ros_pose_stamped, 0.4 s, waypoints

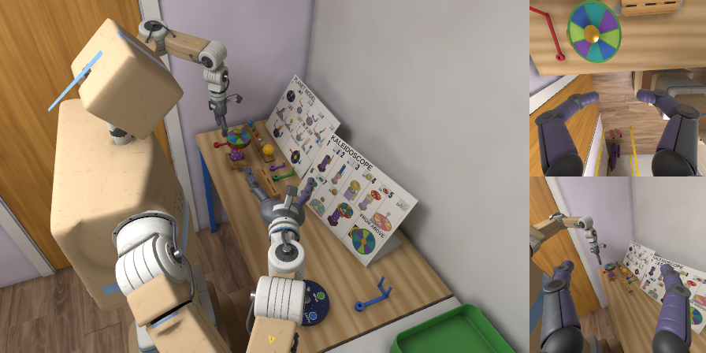R 325 -125 532, 33 94 -7, 92 -33 -21, 126, tips 0 -74 146, 0 74 147. L 321 435 266, 1 0 -100, 1 -100 0, 50, tips 0 34 131, 0 -33 132. Base. Camera 85 -648 1098, 26 67 -70, 94 -34 2
right_pose: {position: {x: 0.3251, y: -0.1245, z: 0.5317}, orientation: {x: -0.637, y: -0.360, z: -0.512, w: 0.451}}
right_gripper: {position: 0.1261}
right_thumb: {thumb_x: 0.0000, thumb_y: -0.0744, thumb_z: 0.1461}
right_index: {index_x: 0.0000, index_y: 0.0736, index_z: 0.1467}
left_pose: {position: {x: 0.3206, y: 0.4352, z: 0.2661}, orientation: {x: -1.000, y: -0.005, z: -0.004, w: 0.002}}
left_gripper: {position: 0.0503}
left_thumb: {thumb_x: 0.0000, thumb_y: 0.0337, thumb_z: 0.1314}
left_index: {index_x: 0.0000, index_y: -0.0332, index_z: 0.1316}
base: {forward: 0.0000, left: 0.0000, turn_left: 0.000}

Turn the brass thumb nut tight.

right_pose: {position: {x: 0.3250, y: -0.1245, z: 0.5317}, orientation: {x: -0.637, y: -0.360, z: -0.512, w: 0.450}}
left_pose: {position: {x: 0.3195, y: 0.4347, z: 0.2652}, orientation: {x: -1.000, y: -0.005, z: -0.001, w: 0.000}}
left_thumb: {thumb_x: 0.0000, thumb_y: 0.0340, thumb_z: 0.1312}
left_index: {index_x: 0.0000, index_y: -0.0333, index_z: 0.1315}
